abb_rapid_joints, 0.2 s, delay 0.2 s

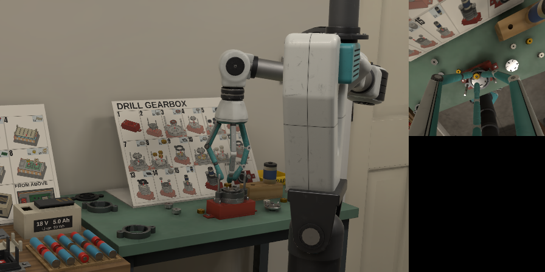R joints -47 72 51 125 -99 97 26, 291 -426 95, 0 0 -100, -100 10 0, 25, tips 0 -19 199, 16 10 199, -16 9 199. Torso joints 387. Base. Camera -153 1188 500, 30 -94 -18, -95 -31 4
MoveAbsJ [-47.0,72.3,50.6,124.6,-99.4,97.2,26.0], vmax, fine, tool0;
g_MoveTo 24.7;
Set_thumb [0.0,-18.8,199.3];
Set_index [16.3,9.6,199.5];
Set_middle [-16.0,9.3,199.1];
Set_torso [386.5];
Set_base [0.0,0.0,0.0];

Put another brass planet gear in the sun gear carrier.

MoveAbsJ [-47.4,62.1,63.8,123.0,-99.9,109.3,7.0], vmax, fine, tool0;
Set_thumb [0.0,-18.9,199.3];
Set_index [16.0,9.9,199.4];
Set_middle [-16.3,9.8,199.0];
